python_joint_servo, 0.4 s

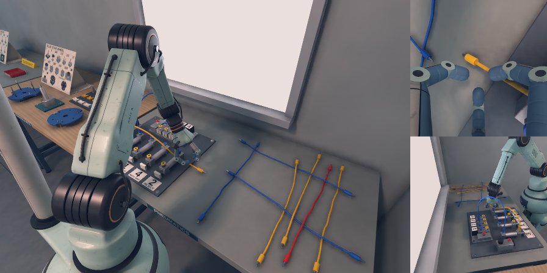R joints -24 39 108 -38 52 -30, 411 66 41, -6 -51 -86, 9 85 -52, 30, tips 0 -23 132, 20 12 132, -20 11 133. Torso joints 303. Base. Camera -120 -369 693, 65 46 -60, 57 -82 -1
arm.servo_j([-0.416, 0.674, 1.892, -0.665, 0.900, -0.515])
arm.gripper.move(0.030)
arm.move_thumb(0.000, -0.023, 0.132)
arm.move_index(0.020, 0.012, 0.132)
arm.move_middle(-0.020, 0.011, 0.133)
torso.move(0.303)
base.move(0.000, 0.000, 0.000)

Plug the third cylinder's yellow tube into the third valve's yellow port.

arm.servo_j([-0.420, 0.606, 2.034, -0.814, 0.752, -0.579])
arm.gripper.move(0.031)
arm.move_thumb(0.000, -0.023, 0.133)
arm.move_middle(-0.020, 0.012, 0.132)
